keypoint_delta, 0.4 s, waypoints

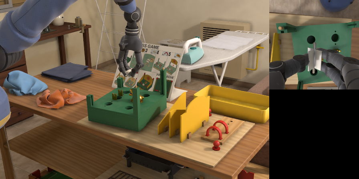R -41 541 1658, -9 100 3, -79 -8 60, 7, tips 0 -15 175, 15 14 178, -15 15 178. Base. Camera 807, -1 35 94, 100 4 0

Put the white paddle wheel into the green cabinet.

R456559571491499508503499499t500522490i500480491m500481492 B500500500
